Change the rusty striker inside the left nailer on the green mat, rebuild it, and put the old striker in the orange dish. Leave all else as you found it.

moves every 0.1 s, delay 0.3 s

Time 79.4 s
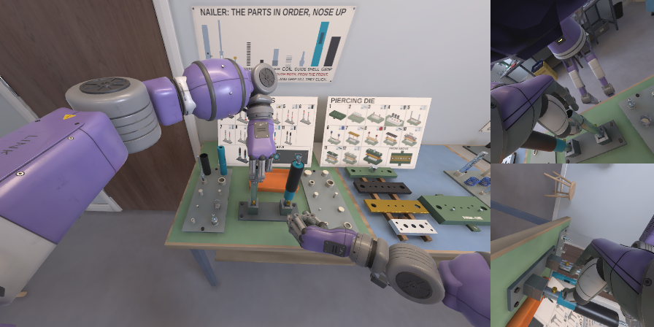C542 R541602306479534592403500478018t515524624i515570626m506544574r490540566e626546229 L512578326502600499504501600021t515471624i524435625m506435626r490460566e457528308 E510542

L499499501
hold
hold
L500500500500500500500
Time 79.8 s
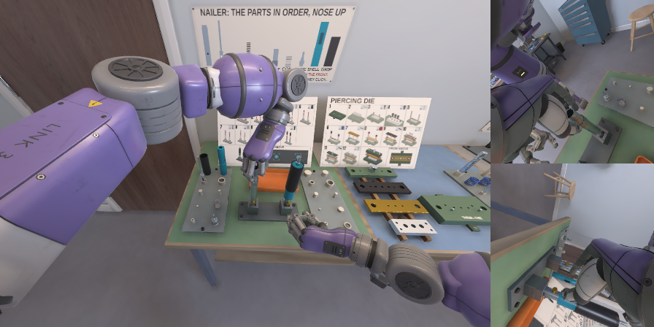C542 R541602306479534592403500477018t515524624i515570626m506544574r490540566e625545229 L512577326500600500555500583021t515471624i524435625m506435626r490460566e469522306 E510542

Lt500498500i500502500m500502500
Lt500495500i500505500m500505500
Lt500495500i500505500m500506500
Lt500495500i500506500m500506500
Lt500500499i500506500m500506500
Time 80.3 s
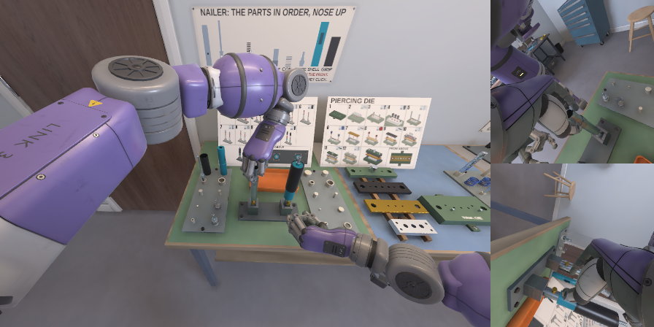C542 R541602306479534592403500478018t515524624i515570626m506544574r490540566e626545229 L511577326500600500556500583018t515470624i524436626m506437626r490460566e469522306 E510542

Lt500498499i499501499m500501499
Lt501492498i499502499m500502498r500500499
Lt501485496i499503498m500503497r500500497
L501500500500499500500t501485495i499506498m500506497
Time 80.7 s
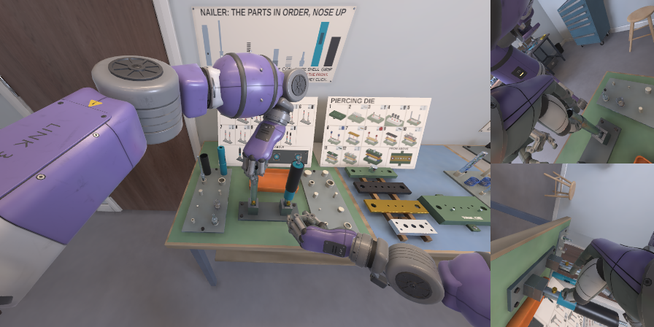C542 R541602306479534592403500478018t515524624i515570626m506544574r490540566e626545229 L511577326500600500555500583013t515470625i524442626m506442626r490460566e469522306 E510542

L501500500500482500500t501487496r500500497
L500500500500461500500m500507497r500500497e481502503
L499500501500448500500
L499500501500444500500r500500497e457499502
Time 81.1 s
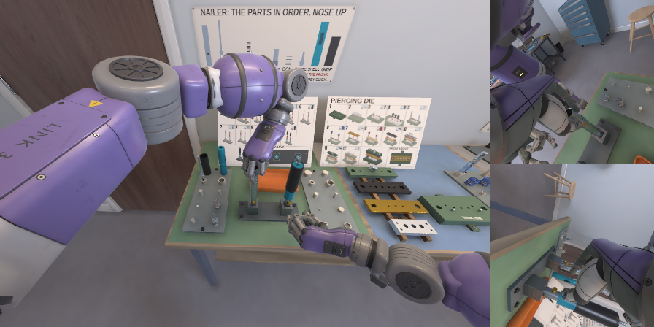C542 R541602306479534592403500478018t515524624i515570626m506544574r490540566e626545229 L512578326500600500553500585010t515466624i524440625m506441625r490460563e469522306 E510542

L500500500500444500500
L500500500500443500500r500499497e446495496
L499500499500444499500
L499500500500444499500e445489487
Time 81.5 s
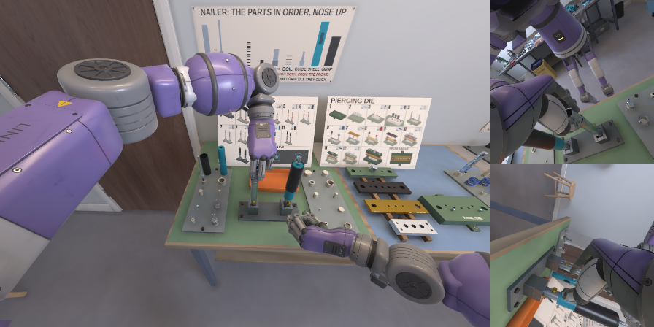C542 R541601306479534592403500477018t515524624i515570626m506544574r490540566e626545229 L512578327499600501473499596011t515466624i524441625m506441625r490460560e453522307 E510542

L499500500500444499500r500499498
L500500500500444499500e460478482
L500500499500448499500
L500500499500453499500e485463483
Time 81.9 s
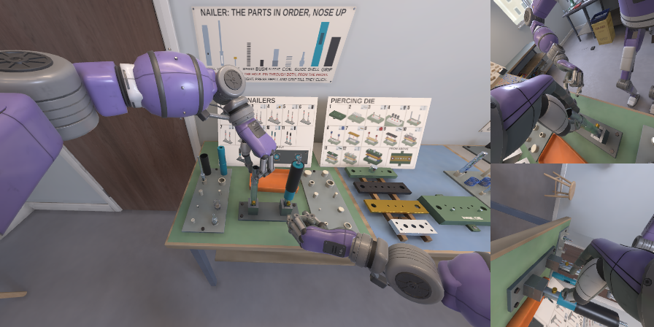C542 R541602306479534592403500477018t515524624i515570626m506544574r490540566e626545229 L512578327499600500417499555010t514466624i524441625m506441625r490459558e436520304 E510542

L500500499501460499500
L500500499501468499500e512454486
L501500499500476499500
L501500500500479500500
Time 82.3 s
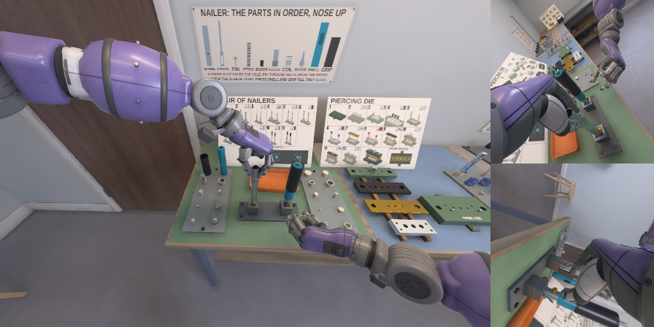C542 R541602306479534592403500477018t515524624i515570626m506544574r490540566e626545229 L512578327499600500402499480010t514466624i524441625m506441625r490458556e425503296 E510542

L500500500500480500500t503487496r500499500e533460487
L499500500499480500500e526472489
L499501499499476501500e505496499
L500501499500468501500e489519510
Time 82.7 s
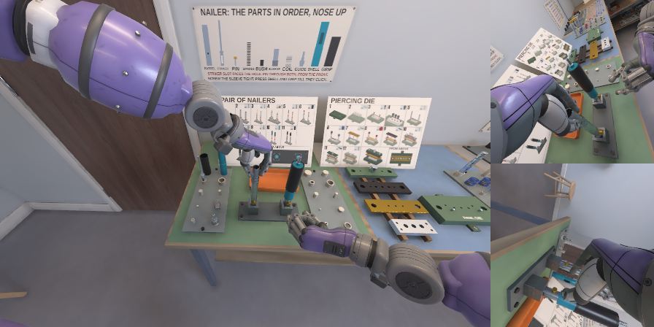C542 R541602306479534592403500478018t515524624i515570626m506544574r490540566e626545229 L512578327500600500413500450010t514466624i524441625m506441625r490458556e435486291 E510542

L500500502501461500500e487530516
L500500502501454499500e498534520
L500500501500449500500e514535523
L501500500500445500500
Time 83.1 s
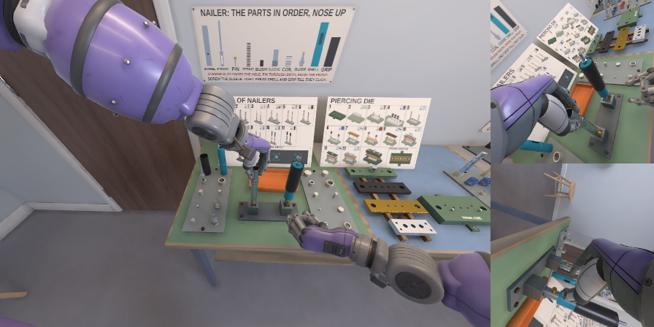C542 R541602306479534592403500477018t515524624i515570626m506544574r490540566e626545229 L512578326500600499441499419010t515466624i524441625m506441625r490457556e434490293 E510542

L500501501500443500500
L500500500500443501500e552502508
L500500499500443501500
L500501499499443501500e546507503
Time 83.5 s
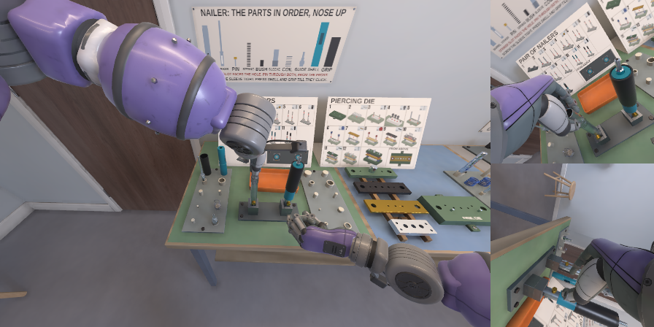C542 R541602306479534592403500478018t515524624i515570626m506544574r490540566e626545229 L512578327501600500513500401010t515466624i524441625m506441625r490457556e445499300 E510542

L500501499499443501500
L500500499499444501500e536510500
L500501498499444500500
L500501499499460500500t504487496
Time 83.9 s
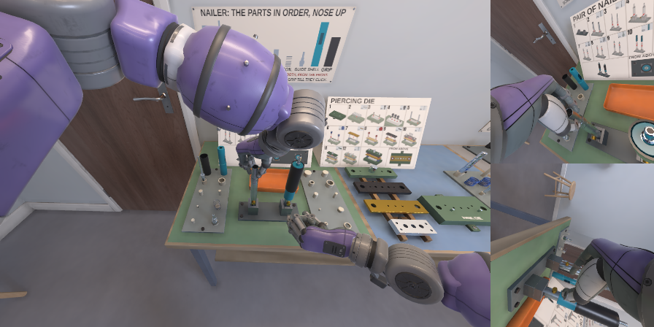C542 R541602306479534592403500478018t515524624i515570626m506544574r490540566e625545229 L512577327501600501580500441010t515466624i524441625m506441625r490457556e463501302 E510542

L500500499499481501500
hold
L500501499500500500500
hold
